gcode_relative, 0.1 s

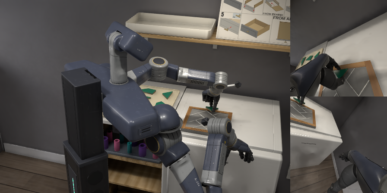R 383 -271 947, 0 0 -100, 100 0 0, 96, tips 15 -12 123, 21 106 124, 4 106 125, -13 107 122, -28 104 102. L 664 153 907, 0 0 -100, -42 -91 0, 13, tips 16 -27 124, 16 -66 125, 7 -45 63, -10 -42 56, -22 -42 51. Base. Camera -509 -1020 1808, 48 75 -46, 84 -54 1

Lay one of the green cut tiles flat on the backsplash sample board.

T2 G91 G1 X2.5 Y-2.9 Z-3.3 A0.1 B-0.1 C-1.0 S0.0
